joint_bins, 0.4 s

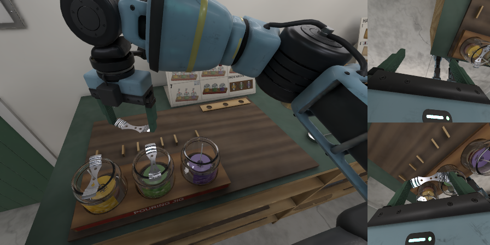R joints 133 7 -82 81 101 -101 106, 501 21 162, 1 1 -100, -50 -87 -1, 95. L joints 139 63 -79 119 -69 109 -120, 404 303 191, 0 1 -100, -1 -100 -1, 108. Torso joints 358. Base. Head -16 42. Camera 211 -23 405, 71 -20 -68, -28 -96 0

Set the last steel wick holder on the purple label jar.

132 173 130 184 141 129 219 195 127 128 128 129 127 127 128 251 129 128 128 128 128 128
